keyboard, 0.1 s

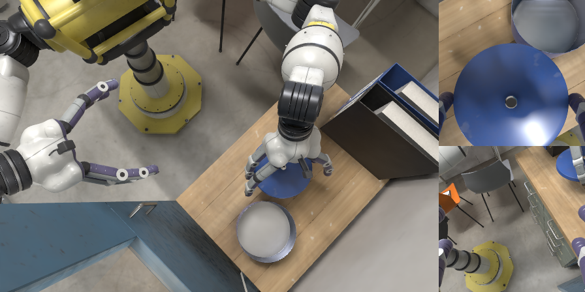R -241 718 170, 63 63 46, 41 23 -88, 202, tips 29 -117 235, 29 116 235, -29 116 235, -29 -116 235. L 207 921 80, 9 91 -40, -97 -1 -24, 202, tips 29 129 227, 29 -128 227, -29 -111 235, -29 110 235. Camera 1926, 0 98 18, 100 0 0

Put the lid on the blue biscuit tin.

L> a6 r2 s22
